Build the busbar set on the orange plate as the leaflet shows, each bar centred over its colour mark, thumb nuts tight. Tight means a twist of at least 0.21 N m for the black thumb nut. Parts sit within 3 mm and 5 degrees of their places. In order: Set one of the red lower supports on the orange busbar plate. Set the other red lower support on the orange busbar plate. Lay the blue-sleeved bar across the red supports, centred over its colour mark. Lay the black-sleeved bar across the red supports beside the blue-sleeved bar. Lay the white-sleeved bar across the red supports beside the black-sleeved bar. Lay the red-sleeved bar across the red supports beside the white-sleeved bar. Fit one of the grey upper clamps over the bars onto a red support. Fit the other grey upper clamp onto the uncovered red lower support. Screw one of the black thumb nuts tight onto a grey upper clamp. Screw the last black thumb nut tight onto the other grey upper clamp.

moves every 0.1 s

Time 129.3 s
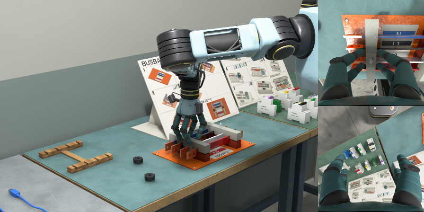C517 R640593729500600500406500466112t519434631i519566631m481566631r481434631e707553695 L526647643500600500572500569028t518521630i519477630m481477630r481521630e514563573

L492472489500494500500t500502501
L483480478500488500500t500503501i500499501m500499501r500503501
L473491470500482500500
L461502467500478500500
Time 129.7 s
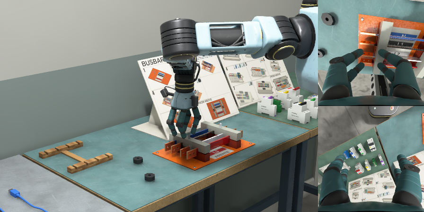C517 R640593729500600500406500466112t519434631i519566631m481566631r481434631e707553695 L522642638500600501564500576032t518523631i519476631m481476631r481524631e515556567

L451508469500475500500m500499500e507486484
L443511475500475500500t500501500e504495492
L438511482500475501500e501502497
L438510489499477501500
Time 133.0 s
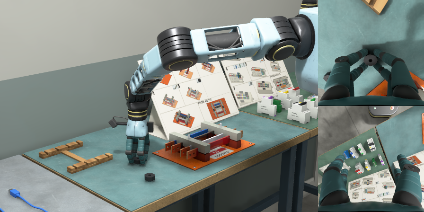C517 R640593729500600500406500466112t519434631i519566631m481566631r481434631e707553695 L486661628500600500521500598011t518513632i519486631m481485631r481513631e514563571

Lt500490496i500513495m500513495r500487495
Lt500485492i500521489m500522489r500479489
Lt500487493i500518491m500519491r500483491
L501494500t500494498i500510496m500510496r500490496
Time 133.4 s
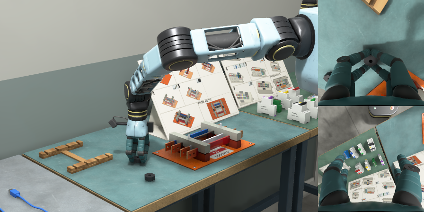C517 R640593729500600500406500467112t519434631i519566631m481566631r481434631e707553695 L486661628500600500521500598000t519506628i519492629m481492629r481507629e514563571

L501484500t500497500i500506498m500506498r500493498
L504471501500497500500t499498500r500494498
L509459504500493500500t499498499i500505498m500505498r500495498
L519456510500486500500t499499499i500503499m500503499r500496498
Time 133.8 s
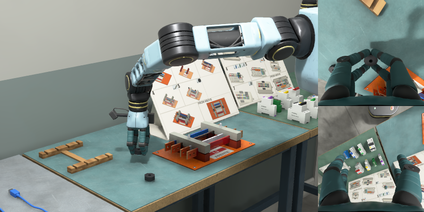C517 R640593729500600500406500467112t519434631i519566631m481566631r481434631e707553695 L487652629500600500517500599000t519508630i519491629m481491629r481508630e515559569

L529460517500477500500t499500500m500502500r500497499
L539471523500469500500i500502500m500501500r500498499
L546481527500463500500
L550489529500460500500t500501500i500501500m500501500r500499500
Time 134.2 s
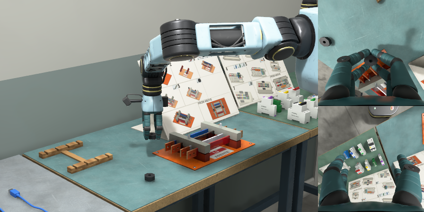C517 R640593729500600500406500467112t519434631i519566631m481566631r481434631e707553695 L499643636499600500484500599002t519508630i519491630m481490630r481508630e515557567

L551492530500458500500i500499500m500501500
L552494530500458499500m500499500r500500501
L552494530500458499500
L552495530500458499500t499501501r500501500
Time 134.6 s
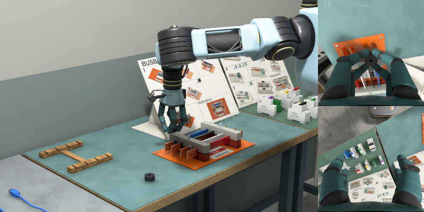C517 R640593729500600500406500466112t519434631i519566631m481566631r481434631e707553695 L515641646500600499442500581003t519509630i519490630m481490630r481509631e514561572

L552494531500457500500
L552494531500457500500e497524534
L552494530500457500500
L552494530501458500500t500501500i500499501m500499501
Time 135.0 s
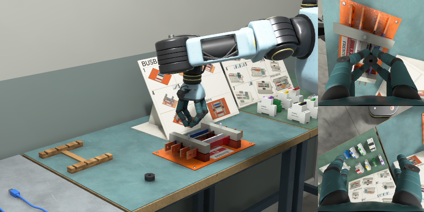C517 R640593729500600500406500466112t519434631i519566631m481566631r481434631e707553695 L531639656500600499411500546003t519509631i519490630m481490630r481509630e513569582

L552494530501458500500
L551494530501458500500
L550494529500458500500
L545496526500463500500i500499500m500498500
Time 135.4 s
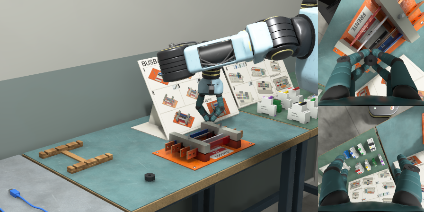C517 R640593729500600500406500466112t519434631i519566631m481566631r481434631e707553695 L547638665499600499400500502004t519510630i519489631m481490630r481509630e514577595

L537498521500470500500
L526503514500479500500
L515508507501488499500m500499500
L507510502501494499500t499500500i500501500m500501500r500499500
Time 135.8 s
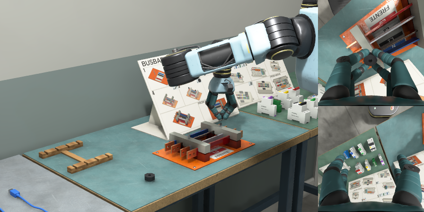C517 R641593730500600500406500466112t519434631i519566631m481566631r481434631e707553695 L555639670500600499402500479005t519510630i519489630m481489630r481509630e517582604

Lt499499499i500503499m500502499r500498499
Lm500503499
hold
L501500500t500498500i500503499r500497499
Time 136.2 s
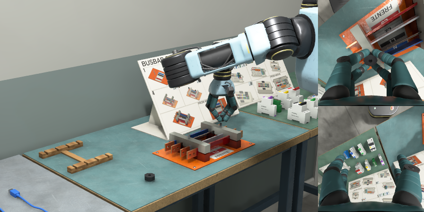C517 R640593729500600500406500467112t519434631i519566631m481566631r481434631e707553695 L555640670500600500402500478004t519510630i519490630m481489630r481509630e518583604

Li500504499m500504499r500496499
Lt500497499i500505498m500505498r500495498
Li500504499m500504499r500496499
Lt500499499i500502499m500502499r500498499
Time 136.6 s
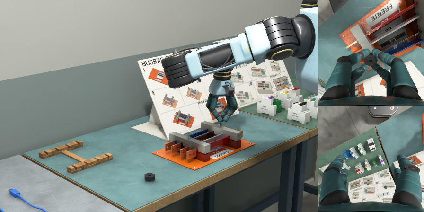C517 R640593729500600500406500466112t519434631i519566631m481566631r481434631e707553695 L555640670500600500402500478003t519509630i519490630m481490630r481509630e518583604

hold
Lt500499500
hold
hold
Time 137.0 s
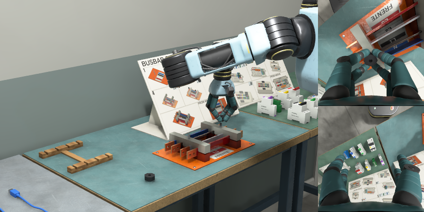C517 R640593729500600500406500467112t519434631i519566631m481566631r481434631e707553695 L555640670500600500402500478004t519510630i519490630m481490630r481509630e518583604

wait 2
L500499499m500501500
Lt499500500i500501500r500499500
Lm500500501
Li500499500r500500501
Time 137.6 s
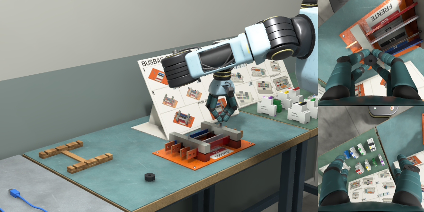C517 R640593729500600500406500467112t519434631i519566631m481566631r481434631e707553695 L555640670500600500402500478004t519510631i519490630m481489630r481509630e518583604

L500500499
Lm500499500
hold
Lt500501500r500501499
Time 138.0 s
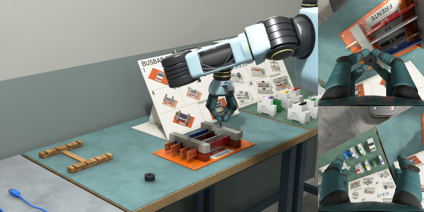C517 R640593729500600500406500467112t519434631i519566631m481566631r481434631e707553695 L555640670500600500402500478005t518510631i519489630m481489631r481509631e518583604

hold
Lr500501500
Lt500499500i500501500m500501500r500499500
Lt500498500i500503499m500504499r500497499
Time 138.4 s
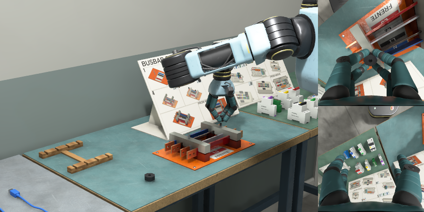C517 R640593729500600500406500466112t519434631i519566631m481566631r481434631e707553695 L555641670500600500402500478005t519510630i519489630m481489631r481510631e518583604

L501499499
Lt500498499i500503499
Lt500499499i500502499m500502499r500498499
Li500501500m500500499r500499500
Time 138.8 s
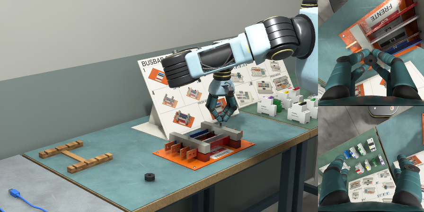C517 R640593729500600500406500467112t519434631i519566631m481566631r481434631e707553695 L555640670500600500402500478004t519510630i519490630m481490631r481509630e518583604

Lt500501500
Li500500501
Lt500499500i500502499m500502499
Li500503499m500503500r500497499
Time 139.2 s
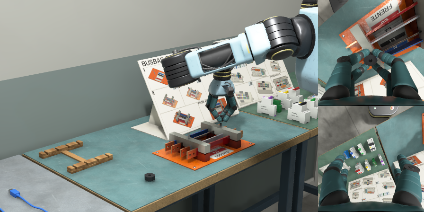C517 R640593729500600500406500467112t519434631i519566631m481566631r481434631e707553695 L555640670500600500402500478005t519510630i519489631m481489630r481509631e518583604

Lt500498499m500503499
Li500502499
Li500501499m500501499r500499499
Lt499500500i500501500
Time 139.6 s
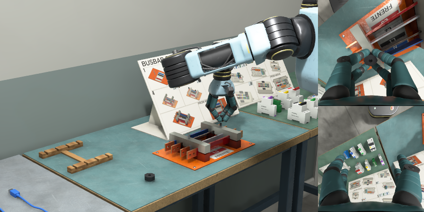C517 R640593729500600500406500467112t519434631i519566631m481566631r481434631e707553695 L555640670500600500402500478004t519510630i519490630m481490630r481509631e518583604

L500500499
L500502499t500499500i500503499m500503499r500497499
L500504499
L500505499
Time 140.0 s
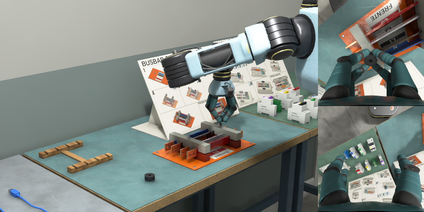C517 R640593729500600500406500467112t519434631i519566631m481566631r481434631e707553695 L555641670500600500402500478004t519510630i519490630m481490630r481509630e518583603

L501506499
L501506499
L501506499
L501505499
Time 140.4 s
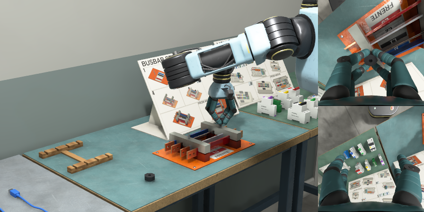C517 R640593729500600500406500467112t519434631i519566631m481566631r481434631e707553695 L555643670500600500402500478004t519510630i519490630m481490630r481509630e518584603

L500505499i500502499r500498499
L500505499m500502500
L500505499m500501500
Li500501500
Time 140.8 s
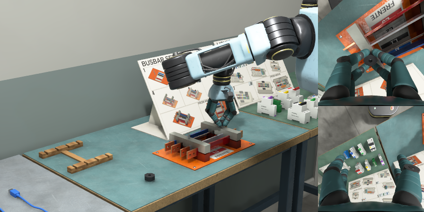C517 R640593730500600500406500467112t519434631i519566631m481566631r481434631e707553695 L555645671500600500402500478004t519510630i519490630m481489630r481509630e518585603

Lr500499500
L500501499
hold
hold
L500501499500522500500t499500500r500499500
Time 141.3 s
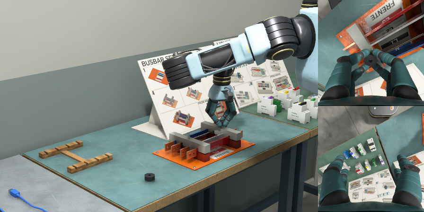C517 R641593729500600500406500467112t519434631i519566631m481566631r481434631e707553695 L555645671500600500402500479004t519509630i519490630m481490630r481509630e518585603

L500501499500545500500i500500499m500500501
L500501499500564501500i500499500
L500501499500571501500t500501500m500499500r500499500
L500501499500573501500e498492504
